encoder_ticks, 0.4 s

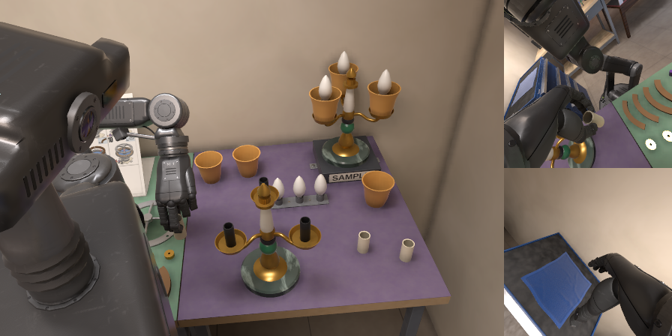R joints 18 108 19 88 107 -89 4, 337 -518 510, 0 0 -100, 100 0 0, 96, tips 15 -12 123, 21 106 124, 4 106 125, -13 107 122, -28 104 102. L joints 92 116 -95 139 124 -86 -87, 121 331 203, 1 0 -100, 33 94 1, 21, tips 15 -29 124, 24 -65 125, 6 -65 125, -10 -42 58, -21 -41 52. Torso joints 380. Base. Camera 91 -308 811, 24 74 -62, 93 -37 -8
2253,3278,2262,3046,3267,1032,2089,96,15,-12,123,21,106,124,4,106,125,-13,107,122,-28,104,102,3099,3365,969,3632,3458,1064,1055,21,15,-29,124,24,-65,125,6,-65,125,-10,-42,58,-21,-41,52,380,0,0,2048

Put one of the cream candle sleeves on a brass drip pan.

2254,3278,2262,3047,3267,1030,2089,96,15,-12,123,21,106,124,4,106,125,-13,107,122,-28,104,102,3162,3161,1112,3626,3598,1031,1243,6,16,-34,123,23,-63,125,6,-62,124,-10,-42,58,-21,-41,53,380,0,0,2048
